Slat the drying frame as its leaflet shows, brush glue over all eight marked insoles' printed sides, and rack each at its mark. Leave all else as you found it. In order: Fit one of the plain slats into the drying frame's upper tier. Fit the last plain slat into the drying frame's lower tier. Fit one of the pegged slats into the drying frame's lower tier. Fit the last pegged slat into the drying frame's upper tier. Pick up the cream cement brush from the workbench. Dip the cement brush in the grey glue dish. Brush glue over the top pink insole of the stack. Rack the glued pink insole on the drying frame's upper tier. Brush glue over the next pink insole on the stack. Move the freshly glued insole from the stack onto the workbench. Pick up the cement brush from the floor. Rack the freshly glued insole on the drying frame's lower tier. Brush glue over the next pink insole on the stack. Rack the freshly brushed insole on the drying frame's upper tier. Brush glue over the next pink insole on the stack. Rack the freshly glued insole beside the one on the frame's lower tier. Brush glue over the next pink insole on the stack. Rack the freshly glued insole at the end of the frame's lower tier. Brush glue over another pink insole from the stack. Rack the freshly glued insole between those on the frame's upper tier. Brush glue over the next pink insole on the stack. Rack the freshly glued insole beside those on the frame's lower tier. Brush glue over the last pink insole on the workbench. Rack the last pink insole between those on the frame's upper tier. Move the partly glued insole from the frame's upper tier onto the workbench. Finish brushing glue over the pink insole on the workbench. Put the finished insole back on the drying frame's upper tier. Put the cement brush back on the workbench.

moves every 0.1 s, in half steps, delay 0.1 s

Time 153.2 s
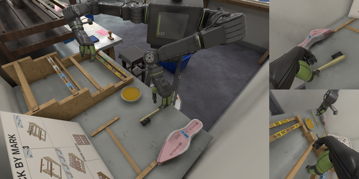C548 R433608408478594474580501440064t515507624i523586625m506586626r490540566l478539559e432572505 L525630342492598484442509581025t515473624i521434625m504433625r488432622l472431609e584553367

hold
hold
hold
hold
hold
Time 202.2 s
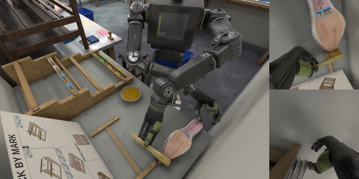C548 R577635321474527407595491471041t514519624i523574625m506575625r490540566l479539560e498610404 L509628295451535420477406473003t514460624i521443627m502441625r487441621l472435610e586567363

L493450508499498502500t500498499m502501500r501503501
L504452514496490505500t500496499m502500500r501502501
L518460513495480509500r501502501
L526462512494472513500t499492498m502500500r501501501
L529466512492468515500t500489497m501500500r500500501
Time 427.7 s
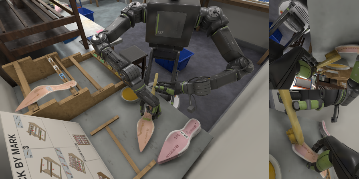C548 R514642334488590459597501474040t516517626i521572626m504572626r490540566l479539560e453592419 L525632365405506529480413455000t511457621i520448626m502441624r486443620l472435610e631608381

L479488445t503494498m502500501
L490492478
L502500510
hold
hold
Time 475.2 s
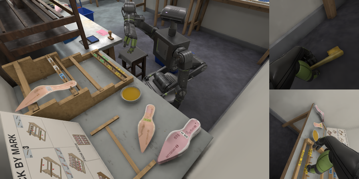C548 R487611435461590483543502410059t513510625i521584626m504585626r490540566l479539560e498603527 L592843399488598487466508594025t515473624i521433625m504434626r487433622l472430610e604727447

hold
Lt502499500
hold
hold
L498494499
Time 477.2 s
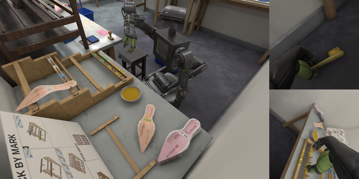C548 R487611435461590483543502410059t513510625i521584626m504585626r490540566l479539560e498603527 L592842398488598486467509594008t516463624i521439625m504441625r487440622l472435610e606726447

Lt500496500i500506500
Lt500494499i500506499m500502500
Lt500491498i500506499m500501500
Lt499489497i500506499
Lt499487497
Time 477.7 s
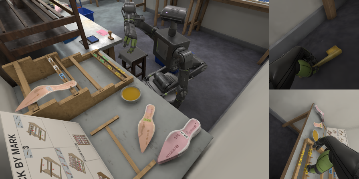C548 R487611435461590483543502410059t513510625i521584626m504585626r490540566l479539560e498603527 L592842398488598486467509594004t516460624i522441626m504441626r487442621l472435610e606726447

Lt499487496r500500501
Lt499486495i499508498r500501501
hold
hold
hold
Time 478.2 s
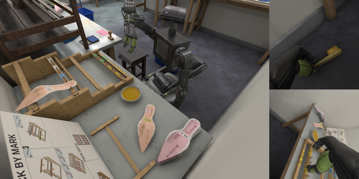C548 R487611435461590483543502410059t513510625i521584626m504585626r490540566l479539560e498603527 L592842398488598486467509594003t516459625i521441627m504440626r487441623l472435610e606726447

L502486501
L500468500
L500448500
L497432500
L499420502
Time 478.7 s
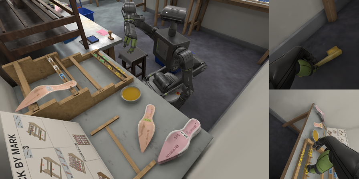C548 R487611435461590483543502410059t513510625i521584626m504585626r490540566l479539560e498603527 L592832398489598486467509594003t516458624i521440627m504440626r487441623l472435610e623722448

L499412502e583458487
L499422502
L499444502
L498468499
L498486499
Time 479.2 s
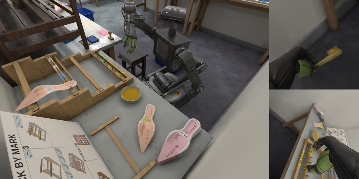C548 R487611435461590483543502410059t513510625i521584626m504585626r490540566l479539560e498603527 L592815398489598486466510594003t516458624i521440627m504440626r487441623l472435610e638714446

hold
hold
hold
hold
hold
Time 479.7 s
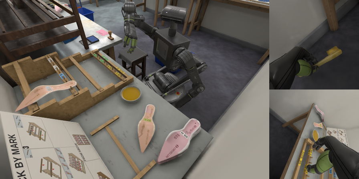C548 R487611435461590483543502410059t513510625i521584626m504585626r490540566l479539560e498603527 L592815398488598486466510594003t516458624i521440627m504440626r487441623l472435610e638714446

R499494502 L500492500
R499486502e501488498 L500486500e501486498
R499478502e498478499 L500478500e498476499
R496472502e497470500 L499470502e497470500
R496466502e500464500 L499464502e500464500
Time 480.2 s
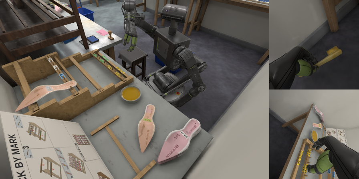C548 R487607435461590483543502410059t513510625i521584626m504585626r490540566l479539560e498599527 L592810398488598486466510594003t516458624i521440627m504440626r487441623l472435610e639710445

R499458502e503458497 L500456500e503458500
R500450500e508456494 L500448500e507454498
R497450500e509456492 L500448500e507454498
R497456500e503458497 L500456500e503458500
R499458502e501458498 L500458500e500458500
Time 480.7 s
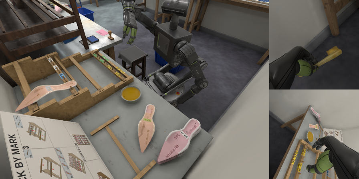C548 R487594435461590483543502410059t513510625i521584626m504585626r490540566l479539560e500587527 L592798398488598486466510594003t516458624i521440627m504440626r487441623l472435610e640698445

R497458503e501458498 L499456502e500458500
R499460502e500460500 L500458500e500460500
R499460502e500460497 L500458500e500460500
R497460500e500462497 L499460502e499460502
R497458500e501460498 L500458500e500458500
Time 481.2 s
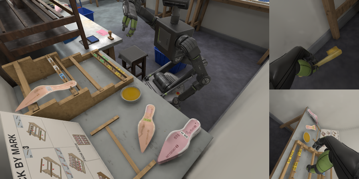C548 R487583435461590483543502410059t513510625i521584626m504585626r490540566l479539560e500576527 L592786398488598486466510594003t516458624i521440627m504440626r487441623l472435610e640686445

R499460502e500458500 L499458502e500460500
R499456502e501458498 L500456500e503458500
R497458503e501460498 L500458500e500460500
R499460502e500460500 L500460500e500460500
R499458502e501460498 L499456502e500458500
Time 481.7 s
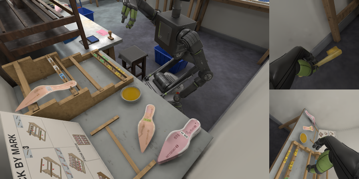C548 R487571435461590483543502410059t513510625i521584626m504585626r490540566l479539560e500565527 L592775398488598486466510594003t516458624i521440627m504440626r487441623l472435610e639675445

R497458503e501460498 L499456502e500458500
R497462503e500460500 L500460500e500460500
R499460502e501460498 L500460500e500460500
R499460502e501460498 L499458502e500460500
R499460502e503460497 L500458500e500460500
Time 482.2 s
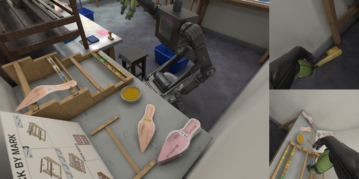C548 R487560435461590483543502410059t513510625i521584626m504585626r490540566l479539560e500553527 L592764398488598486466510594003t516458624i521440627m504440626r487441623l472435610e640664445

R499462502e500462497 L500460500e500462500
R499460502e500462497 L500460500e500460500
R497458503e503460497 L499456502e500458500
R497458503e501460498 L499458502e500460500
R499458502e501460498 L500458500e500460500
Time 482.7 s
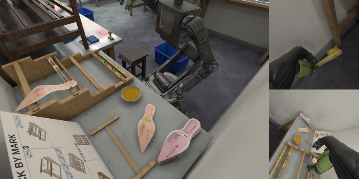C548 R487549435461590483543502410059t513510625i521584626m504585626r490540566l479539560e500543527 L592753398488598486466510594003t516458624i521440627m504440626r487441623l472435610e640653445

R499458502e501460498 L499458502e500460500
R499460502e501460498 L499458502e500460500
R499460502e500460500 L500460500e500460500
R499462502e499460502 L500462500e497460500
R499466504e495462503 L500464500e494462500
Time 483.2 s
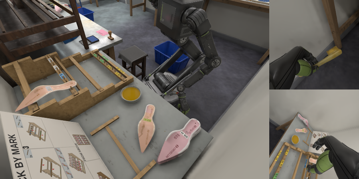C548 R487539434461590483543502410059t513510625i521584626m504585626r490540566l479539560e499531527 L592742398488598486466510594003t516458624i521440627m504440626r487441623l472435610e639642445

R499474504e493470505 L499472502e493470502
R497482503e497480500 L497480500e496480502
R499490502 Le500490500
hold
hold
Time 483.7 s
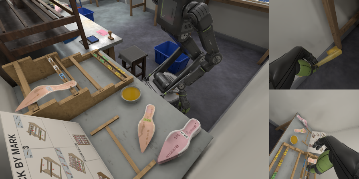C548 R487535434461590483543502410059t513510625i521584626m504585626r490540566l479539560e498527527 L592739398488598486466510594003t516458624i521440627m504440626r487441623l472435610e638638445

hold
hold
hold
hold
hold
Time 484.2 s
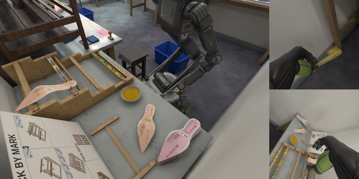C548 R487535434461590483543502410059t513510625i521584626m504585626r490540566l479539560e498527527 L592738398488598486466510594003t516458624i521440627m504440626r487441623l472435610e638638445

hold
hold
hold
hold
hold
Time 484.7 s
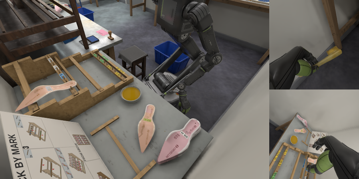C548 R487535434461590483543502410059t513510625i521584626m504585626r490540566l479539560e498527527 L592738398488598486466510594003t516458624i521440627m504440626r487441623l472435610e638638445

hold
hold
hold
hold
hold
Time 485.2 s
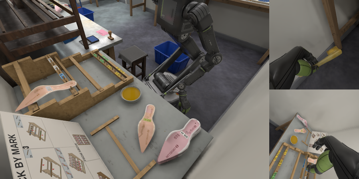C548 R487535434461590483543502410059t513510625i521584626m504585626r490540566l479539560e498527527 L592738398488598486466510594003t516458624i521440627m504440626r487441623l472435610e638638445

hold
hold
hold
hold
hold
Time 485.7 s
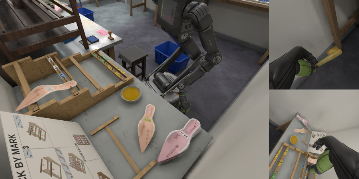C548 R487535434461590483543502410059t513510625i521584626m504585626r490540566l479539560e498527527 L592738398488598486466510594003t516458624i521440627m504440626r487441623l472435610e638638445

hold
hold
hold
hold
hold
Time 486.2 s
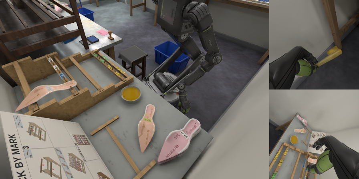C548 R487535434461590483543502410059t513510625i521584626m504585626r490540566l479539560e498527527 L592738398488598486466510594003t516458624i521440627m504440626r487441623l472435610e638638445

hold
hold
hold
hold
hold
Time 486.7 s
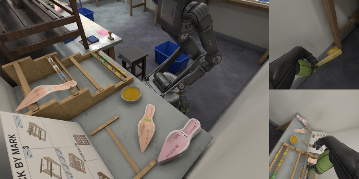C548 R487535434461590483543502410059t513510625i521584626m504585626r490540566l479539560e498527527 L592738398488598486466510594003t516458624i521440627m504440626r487441623l472435610e638638445

hold
hold
hold
hold
hold
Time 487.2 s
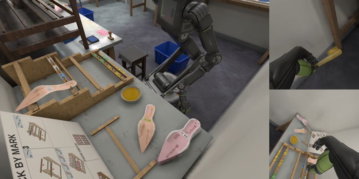C548 R487535434461590483543502410059t513510625i521584626m504585626r490540566l479539560e498527527 L592738398488598486466510594003t516458624i521440627m504440626r487441623l472435610e638638445

hold
hold
hold
hold
hold
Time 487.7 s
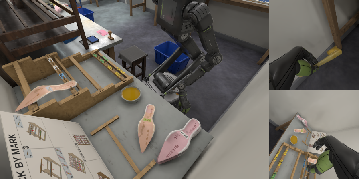C548 R487535434461590483543502410059t513510625i521584626m504585626r490540566l479539560e498527527 L592738398488598486466510594003t516458624i521440627m504440626r487441623l472435610e638638445

hold
hold
hold
hold
hold
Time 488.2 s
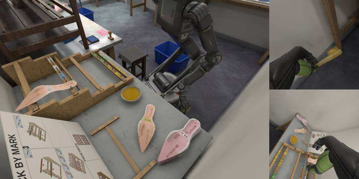C548 R487535434461590483543502410059t513510625i521584626m504585626r490540566l479539560e498527527 L592738398488598486466510594003t516458624i521440627m504440626r487441623l472435610e638638445

hold
hold
hold
hold
L497484495495504503500
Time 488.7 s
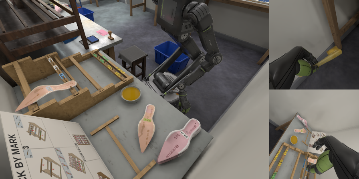C548 R487535434461590483543502410059t513510625i521584626m504585626r490540566l479539560e498527527 L592738398488598486466510594003t516458624i521440627m504440626r487441623l472435610e638638445

L495470485486510509500
L493456478478514513500
L490448475474516515500
L487440475474518517500
L486438477473520519500
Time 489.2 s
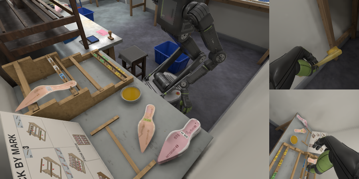C548 R487535435461590483543502410059t513510625i521584626m504585626r490540566l479539560e498527527 L589726392474592470477524594003t516458624i521440627m504440626r487441623l472435610e645633445

L483438483474522517500
L482436490476524516500
L483436496477526514500
L482438503478528513500e522464474
L484438510481530510500
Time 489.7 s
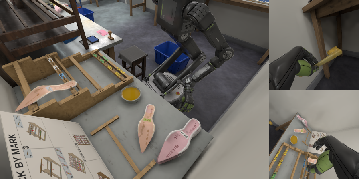C548 R487535435461590483543502410059t513510625i521584626m504585626r490540566l479539560e498527527 L584709389454579460494543590003t516458624i521440627m504440626r487441623l472435610e652625441

L484440515484532510500
L483442520485534508500
L482446524485534505500
L473444524482532505500
L462442522478528507500
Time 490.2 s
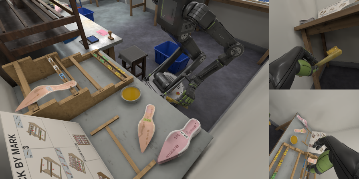C548 R487535435461590483543502410059t513510625i521584626m504585626r490540566l479539560e498527527 L578693394437570465518556581003t516458624i521440627m504440626r487441623l472435610e656614433

L445440518474524509500
L433436513471520512500
L427436511470518513500e480510480
L427436511470518513500
L426436509470518513500
